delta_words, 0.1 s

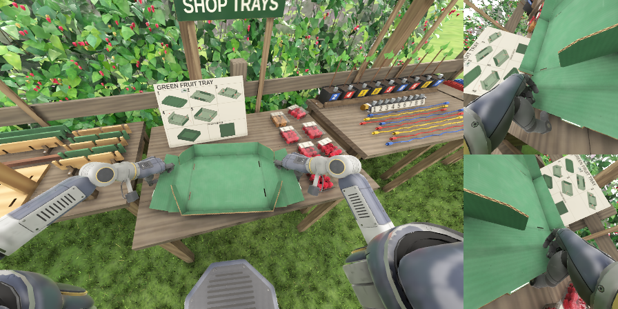R 230 551 378, 1 97 23, -79 -14 60, 29, tips 17 17 107, 16 77 108, 6 44 75, -10 40 66, -22 39 60. L -288 553 360, -3 97 23, -74 14 -66, 29, tips 17 -17 107, 16 -78 108, 6 -44 75, -10 -40 66, -22 -39 60. Base. Head -6 49. Camera 580, 0 75 66, 100 0 0

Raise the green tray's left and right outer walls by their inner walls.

R left 1 up 1 tipaway 0 close 1t500500500i500500500m500500501r500500501l500500501 L right 2 up 1 tipaway 0 close 1t502500500i500500500m500500500r500500500l501500499 B500500500 E500500
